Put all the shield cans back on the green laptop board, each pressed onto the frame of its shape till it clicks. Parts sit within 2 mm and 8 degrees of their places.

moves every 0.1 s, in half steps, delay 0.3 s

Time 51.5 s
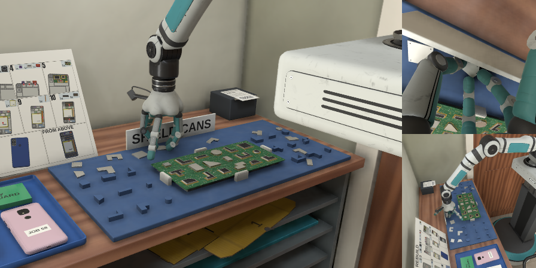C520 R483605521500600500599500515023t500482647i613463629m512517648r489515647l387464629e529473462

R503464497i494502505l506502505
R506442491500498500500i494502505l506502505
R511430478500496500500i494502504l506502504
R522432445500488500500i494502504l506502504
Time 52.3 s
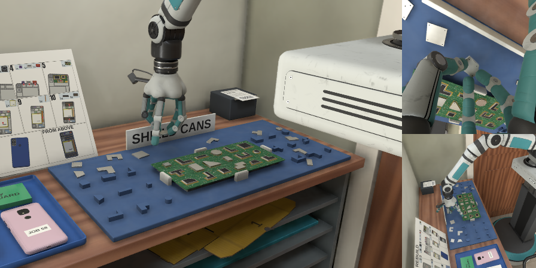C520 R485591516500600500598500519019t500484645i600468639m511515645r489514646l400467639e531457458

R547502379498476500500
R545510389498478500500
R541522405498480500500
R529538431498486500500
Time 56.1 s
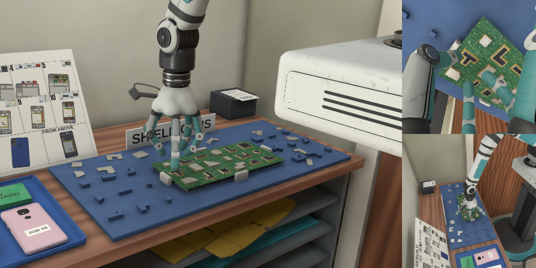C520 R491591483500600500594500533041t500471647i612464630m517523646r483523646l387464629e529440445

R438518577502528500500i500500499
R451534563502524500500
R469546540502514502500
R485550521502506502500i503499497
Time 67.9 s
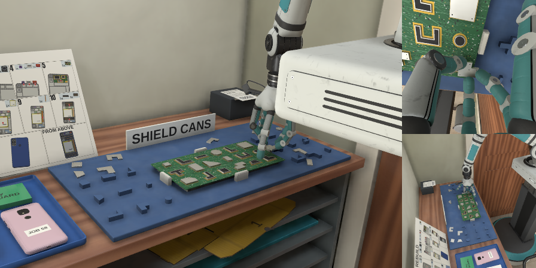C520 R553597510500600500599500487021t500481646i597468642m511514646r489515646l410471645e565443467

hold
R502498498
hold
hold
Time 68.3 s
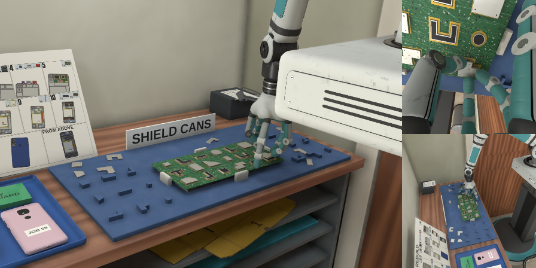C520 R551599506500600500599500490021t500481646i597468642m511514646r489515646l410471645e562443466

hold
R502500500500506500500
R503504503500514500500
R503506503
R502508500
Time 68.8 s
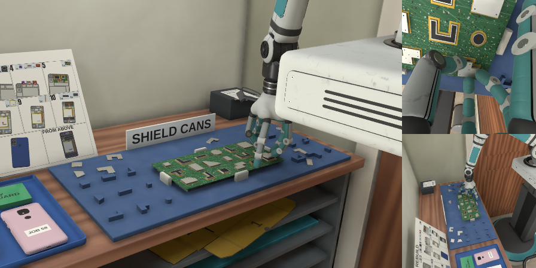C520 R551599506500600500599500489021t500481646i597468642m511514646r489515646l410471645e562443466

R502512498
R500516498
R500524498
R500530498
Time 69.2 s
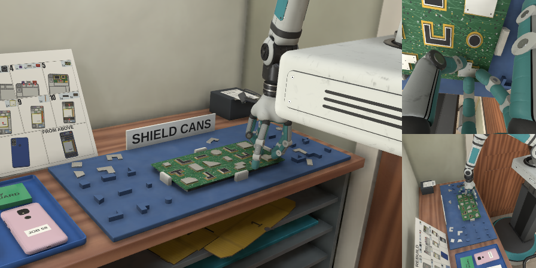C520 R551601507500600500599500484021t500481646i597468642m511514646r489515646l410471645e562445467

hold
hold
R500514498i504499497
R500500498t500503499m499499500r502499500l494498497
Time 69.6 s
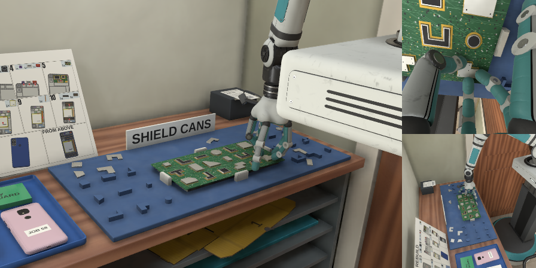C520 R551602507500600501599500483021t500481646i597468642m511514645r488514645l410471645e562446468

R500490498t500498500i511497492m502503501r499503501l487496493
R500484498t500495501i517495487m504505501r497505501l482494489
R503478505500496500500t500494501m504506501r497505501
R507476516500488500500i508497492l488496491
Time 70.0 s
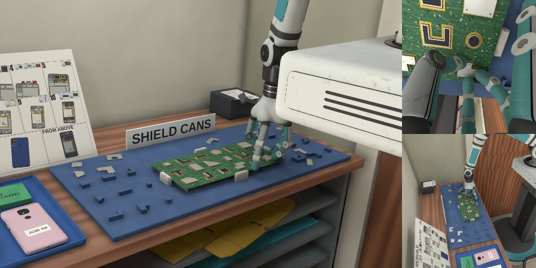C520 R551601507500600500599500483021t500481646i597468642m511514646r488515646l408470644e562445468

R514484540500476502500m501502500
R519492562500462502500i504499496
R527498584500450500500i504499496l497499497
R529498601500440500500i504499496
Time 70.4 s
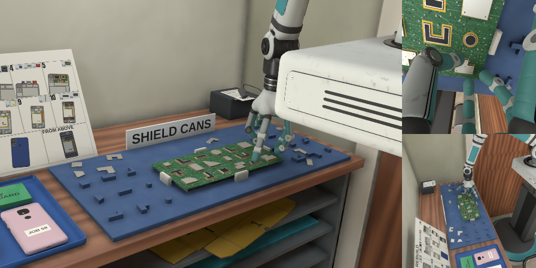C520 R552597509500600500599500490033t500476647i610464632m515520647r486520647l390464632e563443467

R532500607500434500500i504499496
R533498612502432500500
R535498614502430500500i504499496
R535498612502430500500i504498496
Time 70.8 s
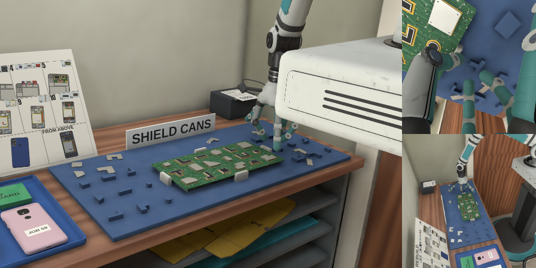C520 R557597528500600499596500528033t500475647i609465632m514520646r485520647l389464631e567449471

R531500603502436500500
R527500594502444500500
R522506578502452500500
R517512561502462500500
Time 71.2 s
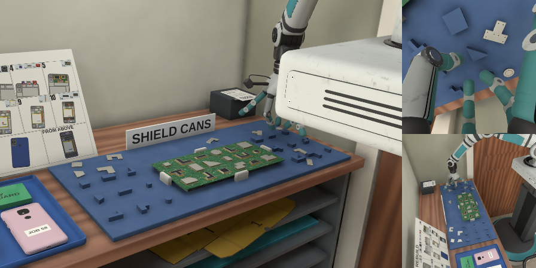C520 R565597553500600499570501571033t500475647i610464632m514520646r486520647l388464630e573463477

R512518537502476498500
R506520520502488498500
R501512506
hold
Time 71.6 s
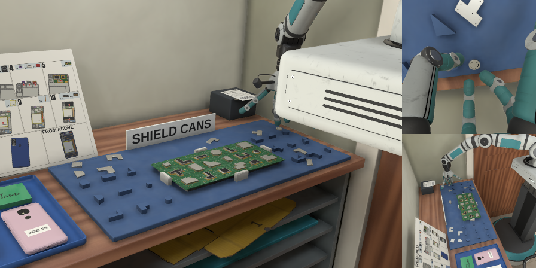C520 R569600568500600499544501590033t500475647i612463630m514520646r486520647l388464630e576483481

R500498498502500500500
hold
hold
R498500498t500502500i501500499m499499500r501498500l499500499
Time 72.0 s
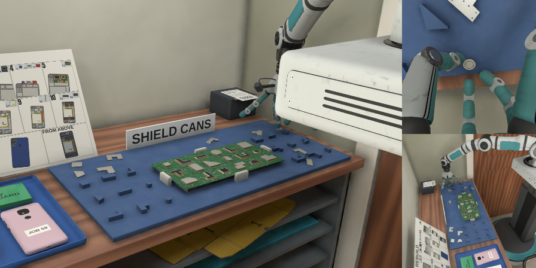C520 R570602570500600499541500591033t500475647i612463630m514520646r486520647l388464630e576490481

R499502496t500505500m497496500r503496500
R499508496
R499510496t500501499i501500499m499499499r501499499
Rt500501499i501500499m499499499r501499499l499500499
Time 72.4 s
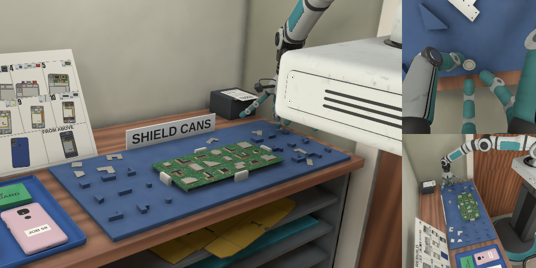C520 R570603570500600500541500591032t500476647i612464630m514520646r486519647l389464631e576490481

Rt500501500i502499498l498499498
Ri501499498r501499500l498499498
Ri501500499l499499499
Ri502499498m500500501r500500501l498499498
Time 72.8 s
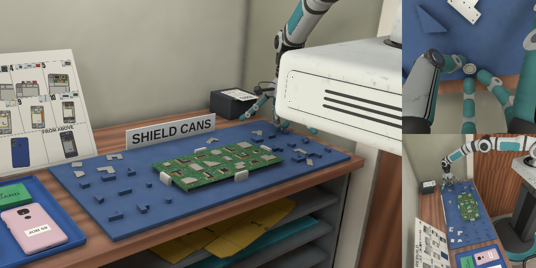C520 R570605570500600500541500591025t500480646i610464632m512517646r488517646l390464632e576491481

R498500498t500504500m498498501r502498500
Rt500505500m496495501r504495500
R501500496m494492500r503496500l499500499
R501498496t500505500m497495500r503496500
Rt500505500i501500499m497495499r503496500
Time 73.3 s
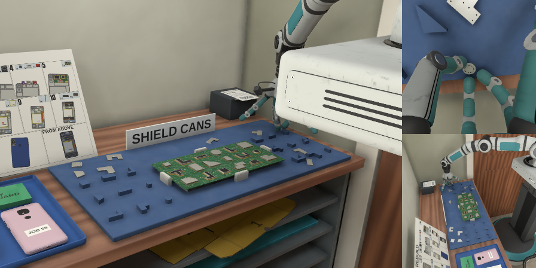C520 R569605570500600500541500591022t500482646i611464631m511516647r489515647l388463630e576492481

Rt500501499m499498498r501499499
Rt500503497i499501501m497495497r502497497l501500500
Rt500504497i496501503r502497497l503501503
Rt500505498i495502504m496495498r503496498l505502504
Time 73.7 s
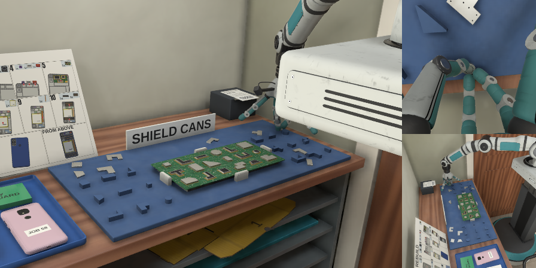C520 R569605570500600500541500591011t500487647i612463630m508511648r492511647l389464631e576492481

R500496498i494502505m497496498l505502504
R501484496t500504498i496501503m497497498r503497498l505502504
R499470494i498501502l506502504
R492458482500496500500l506502504
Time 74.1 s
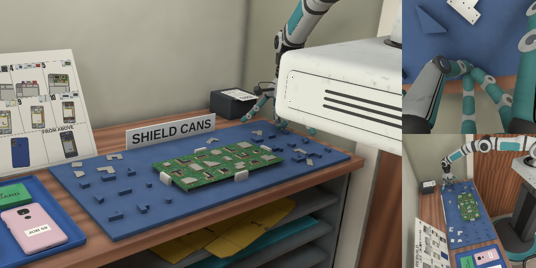C520 R569605570500600500541500591006t500489645i604466637m506508646r492509645l394465635e576492481

R484456462500492500500t500503498m497498498r502498498l505502504
R473468437500486500500t500502499m498499499r502498499l504501503
R463482414500480500500i502499499l502500501
R457494398500476500500i502499498l497499498
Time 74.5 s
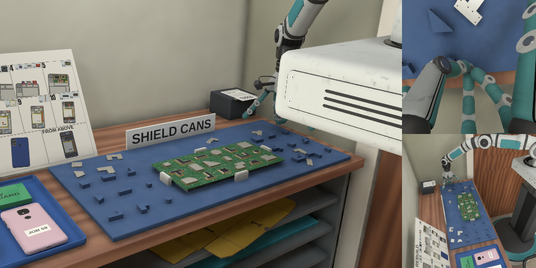C520 R568599567500600500539500592006t500489645i601467640m507508646r493509645l400468640e576485481

R452496389500474500500l496499497
R451498387498474500500l498499498
R452498389498474500500i504499497l498499498
R457500396498476500500t500501499r502499499l501500500
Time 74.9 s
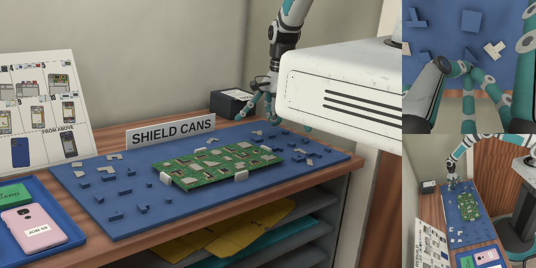C520 R560596549500600501525499597006t500489645i601467639m506508646r492509646l401468640e571464477

R463500408500480502500t500502499r502498499l502501501
R469504426500484502500t500501499r502499499
R476508442498486500500i505498496r501499499l500501500
R482512459498490500500l498500499
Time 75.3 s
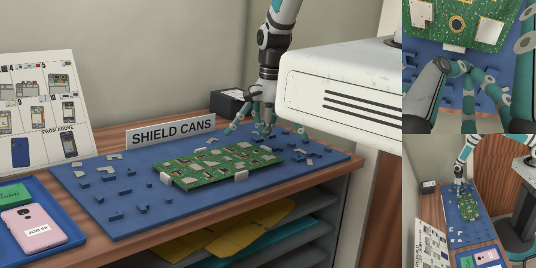C520 R550596527500600500507500600006t500489645i600468640m506508646r492509646l400467639e564450471

R491514476t500501500i505498496l498499499
R497510487500498500500l498499499
Rl499499499
Rm499500499
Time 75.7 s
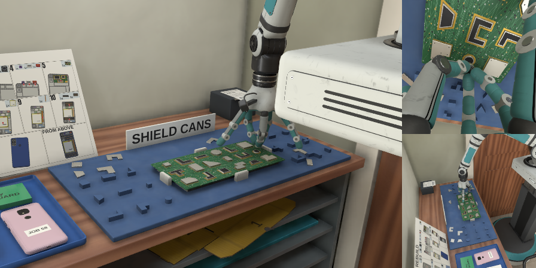C520 R545598516500600500498500600006t500489645i602467638m506508646r492509646l401468640e560447468

hold
R502500500
R500502502500494502500
R498502502500490502500
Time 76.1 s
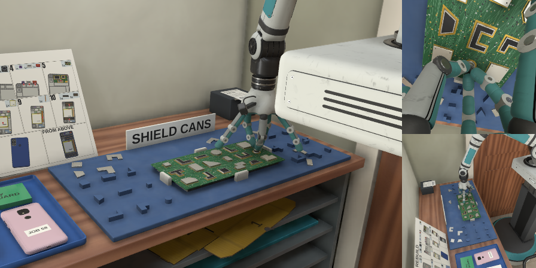C520 R545599515500600500497500600006t500489646i604466637m506508645r492509646l399467639e559447468

R498504502500492500500
R498508500
R500512498
R500516498
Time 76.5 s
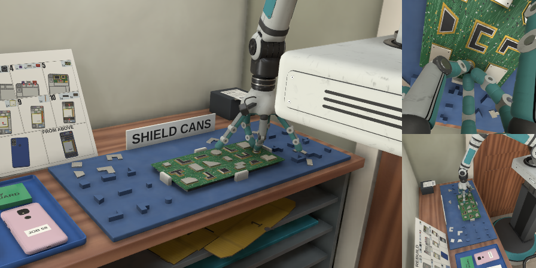C520 R545600516500600500493500600006t500489646i604466637m507508645r492509646l399467638e559448468

R500522498
R500530498t500502499m498499499r502499499l501500501
R502530498i501500499m498498499r503498499l502501502
Rt500503499i500501500l504502503
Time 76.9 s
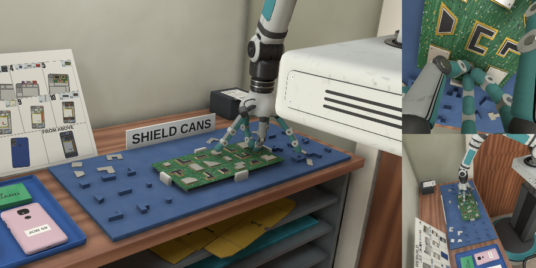C520 R544601516500600500492500600006t500489645i604466637m507508645r492509645l399467638e559449469

R500528498i499500501m497497499r503497499l505502503
Rt500504499i499500501
Rl503501502
R500516498t500501499i502499498m499500499r502500499l498499499
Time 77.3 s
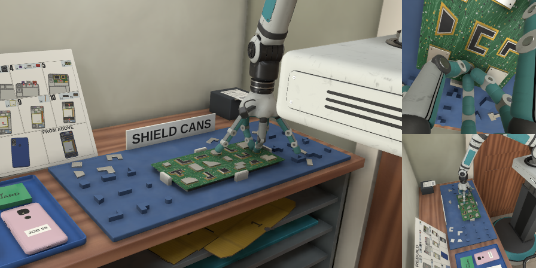C520 R544602516500600500492500600006t500489645i602467639m506508645r492509645l401468640e559450469

R500502498t500494501i504499497m504506501r498505501l489496493
R500494498t500489501i511497491m507510501r495509501l484495488
R502484498t500488502m507511502r494510502l486496489
R509476496502502500500t500491501i508497493
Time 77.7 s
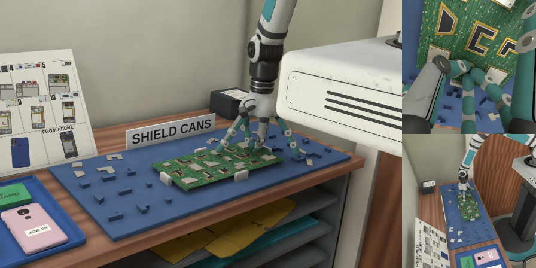C520 R544602516500600500492500600006t500489645i601467639m506508645r492509645l403469642e559450469

R520476492500506500500t500497501r498503501
R539484490500516500500i502499498l498499498
R560492488500526500500t500501500
R581498483500534500500
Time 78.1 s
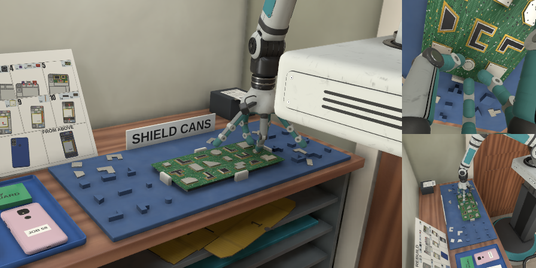C520 R545599516500600500493500600030t500477646i611464631m513518647r487518647l388464631e560447468

R594498480500540500500i501500499
R598498480500540500500
R592502481500538500500
R578510482500532500500
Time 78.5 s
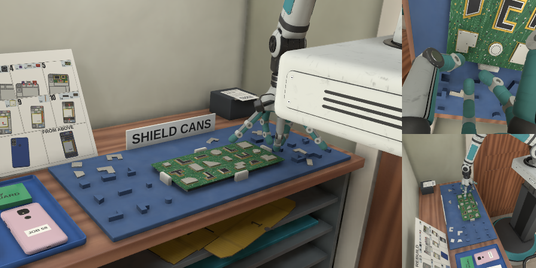C520 R559597513500600500513500599030t500477647i612463630m514519647r486519647l387464629e567444468

R561514485500526498500i502499498
R539520490500518498500
R520522494
R509514496500502500500i501500499
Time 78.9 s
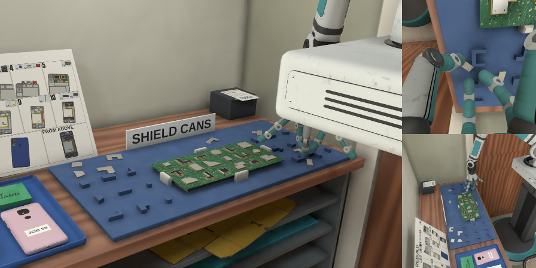C520 R577599509499600500539500592030t500477647i611464631m514519647r486519647l387464629e578442469

hold
hold
hold
R498508498
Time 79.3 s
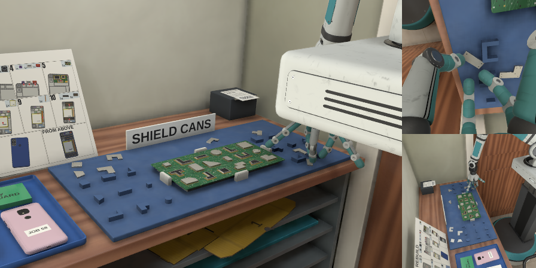C520 R582602509500600500544500590030t500477647i613463629m514519647r486519647l387464629e582445470

R498518498
hold
R500502498
hold
hold
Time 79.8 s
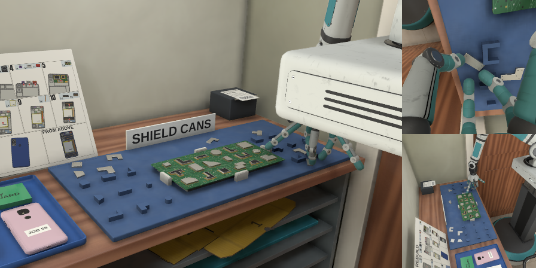C520 R581604508500600500544500590030t500477647i613463629m514519647r486519647l387464629e582447471

R500500498t500503500m498497500r502497500
Rt500505500m497496500r503496500
R500500498m498498500
Rt500504498i499500501m498496498r502497498l501500500
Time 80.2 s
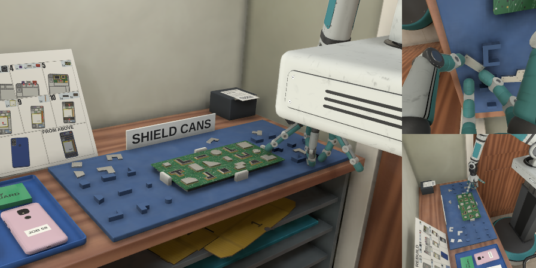C520 R581605508500600500544500590030t500477647i613463629m514519647r486519647l387464629e582447471

Rt500508496i495501504m495493496r504495497l503501503
Rt500508496i494502505r504495497l506502505
Ri494502505l506502505
Ri494502505l506502505
